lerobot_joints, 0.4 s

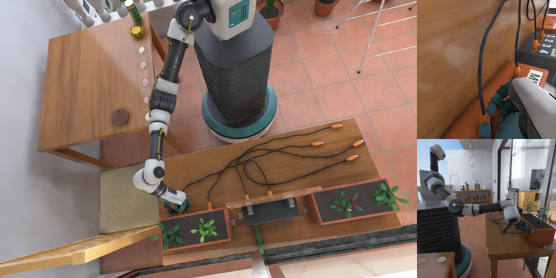R joints 42 47 55 74 -64 -128, 598 -594 49, 68 -37 -63, 27 93 -26, 2, tips 18 35 106, 19 60 108, 7 45 63, -11 43 56, -22 41 51. Torso joints 235. Base. Camera 749 -345 1020, -36 1 -93, 46 87 -17
{"j1.pos": 42.1, "j2.pos": 46.9, "j3.pos": 54.7, "j4.pos": 73.9, "j5.pos": -64.2, "j6.pos": -128.5, "grip.pos": 2, "thumb_x.pos": 18.2, "thumb_y.pos": 34.8, "thumb_z.pos": 106.0, "index_x.pos": 18.6, "index_y.pos": 59.5, "index_z.pos": 107.8, "middle_x.pos": 6.6, "middle_y.pos": 44.6, "middle_z.pos": 62.8, "ring_x.pos": -10.5, "ring_y.pos": 42.7, "ring_z.pos": 56.2, "little_x.pos": -21.8, "little_y.pos": 41.4, "little_z.pos": 51.2, "t1.pos": 235.2, "forward.pos": 0.0, "left.pos": 0.0, "turn_left.pos": 0.0}

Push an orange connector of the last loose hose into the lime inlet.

{"j1.pos": 45.5, "j2.pos": 45.8, "j3.pos": 50.7, "j4.pos": 72.4, "j5.pos": -64.5, "j6.pos": -130.6, "grip.pos": 0, "thumb_x.pos": 21.4, "thumb_y.pos": 58.3, "thumb_z.pos": 89.4, "index_x.pos": 23.9, "index_y.pos": 35.0, "index_z.pos": 89.9, "middle_x.pos": 6.6, "middle_y.pos": 44.6, "middle_z.pos": 62.8, "ring_x.pos": -10.7, "ring_y.pos": 43.0, "ring_z.pos": 55.8, "little_x.pos": -21.1, "little_y.pos": 40.9, "little_z.pos": 51.5, "t1.pos": 235.1, "forward.pos": 0.1, "left.pos": 0.0, "turn_left.pos": 0.0}
